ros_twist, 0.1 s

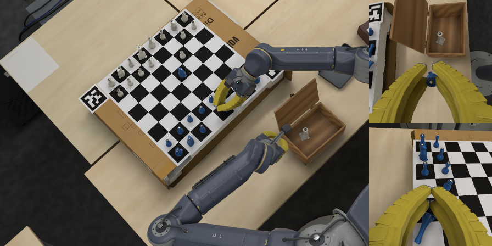R 665 150 896, -1 79 -62, 100 1 0, 0. L 435 69 922, 24 -51 -82, -96 -26 -11, 9. Camera -48 486 2653, 38 -11 -92, -54 -83 -13

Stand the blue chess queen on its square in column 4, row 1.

right_twist: {linear: {x: -0.004, y: -0.053, z: 0.002}, angular: {x: 0.06, y: -0.02, z: -0.29}}
right_gripper: {position: 0.027}
left_twist: {linear: {x: 0.132, y: 0.061, z: 0.008}, angular: {x: -0.02, y: 0.04, z: 0.00}}
left_gripper: {position: 0.000}
